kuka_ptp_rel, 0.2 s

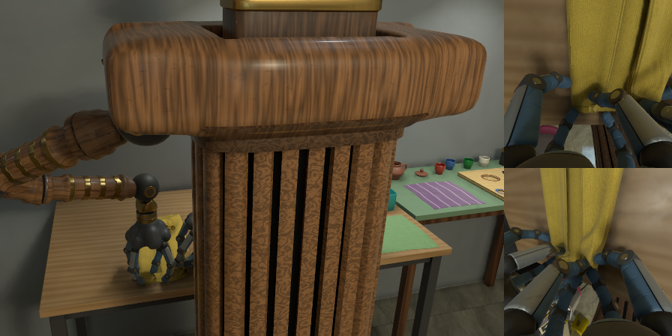R joints 30 67 -122 119 -133 46 58, 415 120 43, 0 50 -87, -71 -61 -35, 1, tips 0 -12 180, 30 0 179, 0 8 177, -30 0 179. L joints 67 68 -127 128 -131 78 28, 415 229 21, 0 0 -100, 70 -71 0, 37, tips 0 14 179, 55 0 179, 0 -42 179, -55 0 179. Torso joints 410. Base. Camera -889 321 872, 89 -28 -37, -29 -96 3

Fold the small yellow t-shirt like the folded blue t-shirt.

R: GRIP(0.0)
L: GRIP(30.3)
L: SET_middle({middle_x 0.1, middle_y 3.7, middle_z 0.4})
